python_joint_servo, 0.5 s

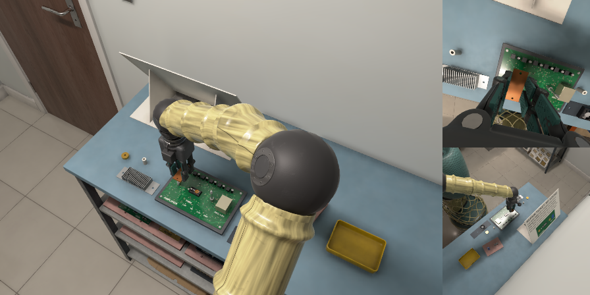R joints 141 14 37 105 -41 -55 67, 694 -36 102, 0 -1 -100, -30 -95 1, 28. Torso joints 522. Base. Camera 129 -306 997, 59 15 -79, 22 -98 -3
arm.servo_j([2.461, 0.250, 0.639, 1.840, -0.709, -0.966, 1.170])
arm.gripper.move(0.028)
torso.move(0.522)
base.move(0.000, 0.000, 0.000)

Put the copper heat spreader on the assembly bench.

arm.servo_j([2.333, 0.101, 0.685, 1.666, -0.682, -0.960, 1.198])
arm.gripper.move(0.022)
base.move(0.000, 0.000, -0.001)
